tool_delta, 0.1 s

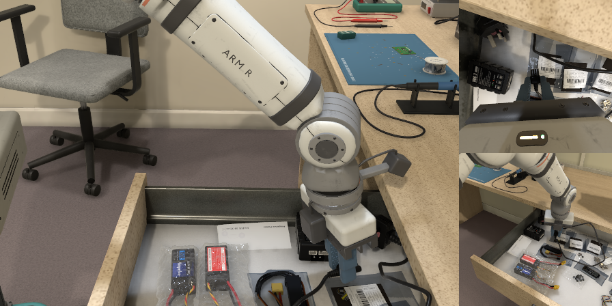R 157 480 539, 19 98 7, 35 0 -94, 20. Camera 522, 0 49 87, 100 0 0

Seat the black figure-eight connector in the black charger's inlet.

R499496500504500480481
